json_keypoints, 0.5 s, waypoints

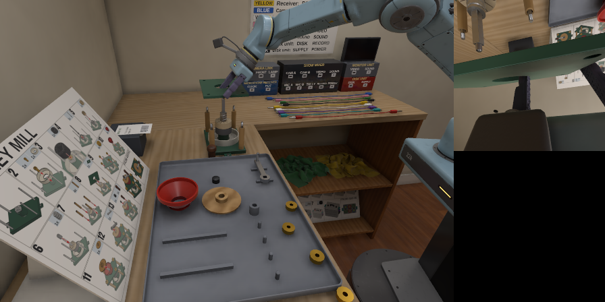R 788 -56 226, 62 16 -77, -25 97 0, 65. Camera 710 713 451, 8 -86 -50, -100 -9 0
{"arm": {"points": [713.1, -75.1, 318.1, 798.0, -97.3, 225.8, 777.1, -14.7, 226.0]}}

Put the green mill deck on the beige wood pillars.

{"arm": {"points": [711.8, -113.9, 275.5, 795.8, -131.7, 183.5, 777.2, -58.4, 183.4]}}
